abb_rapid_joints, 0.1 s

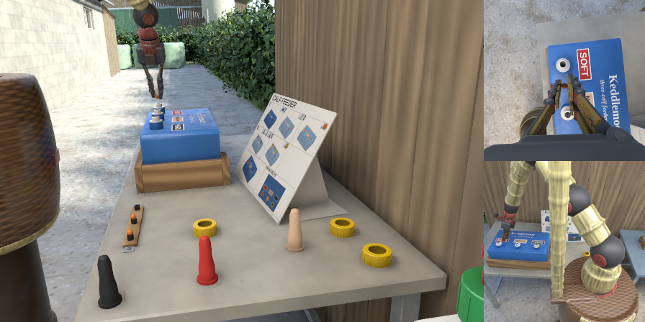R joints -46 48 -4 103 42 18 108, 472 548 1026, 6 36 -93, 99 -17 -1, 13. Torso joints 404. Camera 381 -933 1197, 25 92 -29, 96 -27 -4
MoveAbsJ [-46.3,48.3,-4.0,103.4,41.6,18.3,108.1], vmax, fine, tool0;
g_MoveTo 12.8;
Set_torso [404.5];

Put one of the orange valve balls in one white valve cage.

MoveAbsJ [-47.4,50.8,-4.9,99.6,37.3,19.7,113.6], vmax, fine, tool0;
g_MoveTo 8.8;
